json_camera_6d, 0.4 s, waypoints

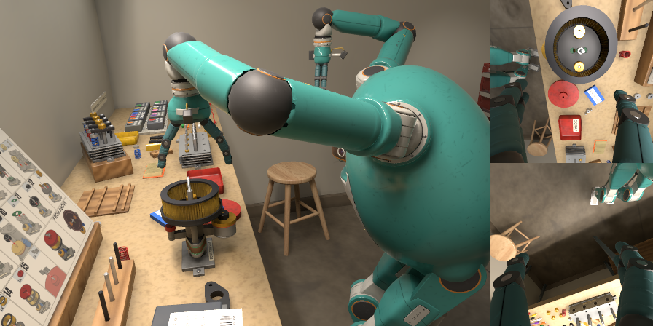R 275 -265 1405, 7 93 37, -26 38 -89, 126, tips 0 -75 146, 12 74 147, -12 74 147. L -111 -9 879, 7 92 38, -100 8 -3, 126, tips 0 75 146, 12 -74 146, -12 -74 147. Base. Camera 1374, -6 -93 -37
{"right": {"position": [0.275, -0.265, 1.405], "rotation": [0.962, 0.040, -0.269, -0.264, 0.376, -0.888], "gripper": 0.126, "thumb": [0.000, -0.075, 0.146], "index": [0.012, 0.074, 0.147], "middle": [-0.012, 0.074, 0.147]}, "left": {"position": [-0.111, -0.009, 0.879], "rotation": [0.057, 0.375, -0.925, -0.996, 0.084, -0.027], "gripper": 0.126, "thumb": [0.000, 0.075, 0.146], "index": [0.012, -0.074, 0.146], "middle": [-0.012, -0.074, 0.147]}, "base": [0.000, 0.000, 0.000]}

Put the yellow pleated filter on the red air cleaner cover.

{"right": {"position": [0.275, -0.265, 1.405], "rotation": [0.962, 0.040, -0.269, -0.264, 0.376, -0.888], "gripper": 0.126, "thumb": [0.000, -0.075, 0.146], "index": [0.012, 0.074, 0.147], "middle": [-0.012, 0.074, 0.147]}, "left": {"position": [-0.121, 0.011, 0.824], "rotation": [0.137, 0.358, -0.923, -0.989, 0.107, -0.105], "gripper": 0.126, "thumb": [0.000, 0.075, 0.146], "index": [0.012, -0.074, 0.147], "middle": [-0.012, -0.074, 0.147]}, "base": [0.000, 0.000, 0.000]}
